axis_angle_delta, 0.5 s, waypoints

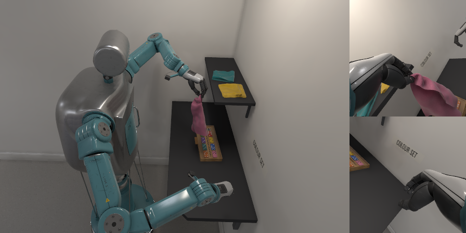R 541 -284 163, 4 29 -96, 94 31 13, 30, tips 15 24 125, 21 69 125, 4 69 125. L 473 131 383, 37 -18 -91, -82 41 -41, 0, tips 17 -43 123, 22 -56 125, 5 -47 121. Base. Camera 345 -793 961, 0 79 -61, 100 2 3

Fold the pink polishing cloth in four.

right position: 0.0 0.0 0.0; rotation: 0.97 -0.03 0.22 0.1; thumb: 0.0 0.0 0.0; index: 0.0 0.0 0.0; middle: 0.0 0.0 0.0
left position: 0.6 -9.4 -1.3; rotation: -0.16 0.05 -0.99 1.8; gripper: 0.1; thumb: 0.3 -3.4 -2.0; index: -0.3 2.7 -1.4; middle: -0.1 0.5 -0.3
base: 0.0 0.0 0.0
